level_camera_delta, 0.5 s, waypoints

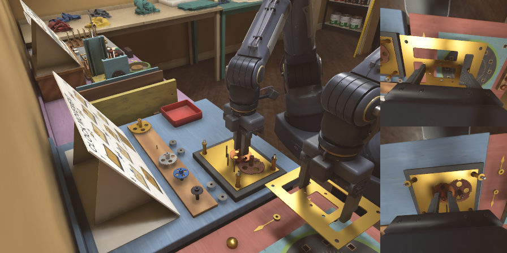R 114 495 632, 0 100 0, 49 0 -87, 20. L 241 449 400, 0 100 0, 50 0 -87, 88. Base. Camera 553, -3 55 83, 100 5 0

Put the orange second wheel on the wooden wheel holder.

R500500500500500500480 L500499500500500500490 B500500500
